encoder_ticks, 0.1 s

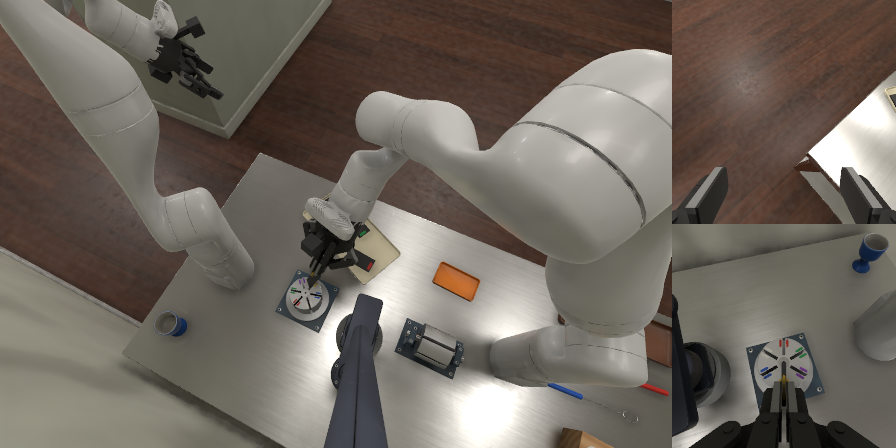R joints 91 35 41 109 120 -70 -41, 90 116 1000, -51 22 -83, 39 92 1, 3. L joints -38 19 17 112 -43 67 126, 412 489 1067, 37 -44 -82, -74 -67 2, 85. Camera -102 19 1644, 40 13 -91, 31 -95 0
3088,2441,2513,3287,3409,1252,1579,3,1612,2267,2239,3320,1554,2812,3483,85

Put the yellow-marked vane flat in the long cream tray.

3052,2404,2518,3335,3403,1270,1681,0,1612,2267,2239,3320,1554,2811,3482,85
